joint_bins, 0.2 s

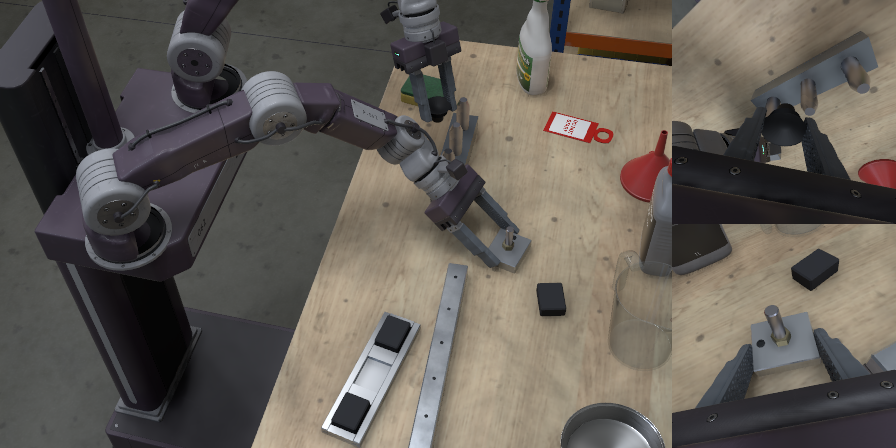R joints -34 66 66 -77 37 111, 656 31 19, 74 -20 -64, -26 -96 0, 70. L joints 12 25 94 21 52 112, 504 205 157, 24 -24 -94, 71 71 0, 42. Torso joints 683. Camera 759 -1033 1321, -23 61 -76, 96 28 -7

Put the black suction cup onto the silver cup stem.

128 120 139 123 125 132 132 123 127 127 127 128 134 90 128
